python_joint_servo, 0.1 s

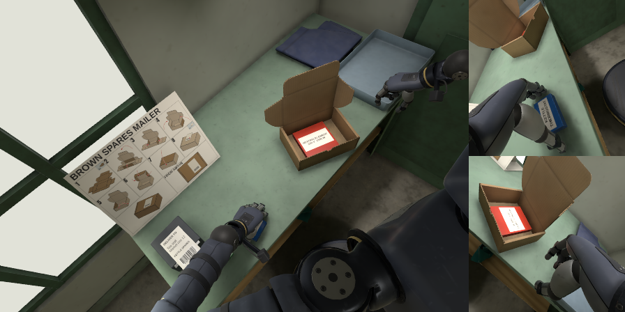R joints 78 87 -88 128 75 -45 15, 434 -292 951, 0 3 -100, 86 51 1, 29, tips 14 17 124, 16 77 126, 6 43 74, -10 40 66, -22 39 59. L joints 77 87 -119 129 70 -23 -14, 322 265 816, 0 0 -100, -54 84 0, 96, tips 15 10 124, 21 -104 125, 4 -105 125, -13 -105 121, -28 -104 103. Torso joints 695. Camera 69 321 1712, 51 -11 -86, -43 -89 -14
right.servo_j([1.355, 1.510, -1.534, 2.231, 1.309, -0.790, 0.269])
right.gripper.move(0.029)
right.move_thumb(0.014, 0.017, 0.124)
right.move_index(0.016, 0.077, 0.126)
right.move_middle(0.006, 0.043, 0.074)
right.move_ring(-0.010, 0.040, 0.066)
right.move_little(-0.022, 0.039, 0.059)
left.servo_j([1.346, 1.520, -2.080, 2.260, 1.217, -0.400, -0.250])
left.gripper.move(0.096)
left.move_thumb(0.015, 0.010, 0.124)
left.move_index(0.021, -0.104, 0.125)
left.move_middle(0.004, -0.105, 0.125)
left.move_ring(-0.013, -0.105, 0.121)
left.move_little(-0.028, -0.104, 0.103)
torso.move(0.695)

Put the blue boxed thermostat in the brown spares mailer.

right.move_thumb(0.015, 0.017, 0.124)
right.move_index(0.015, 0.077, 0.126)
left.gripper.move(0.092)
left.move_thumb(0.015, 0.006, 0.125)
left.move_index(0.021, -0.096, 0.126)
left.move_middle(0.004, -0.100, 0.125)
left.move_ring(-0.013, -0.099, 0.121)
left.move_little(-0.028, -0.101, 0.105)
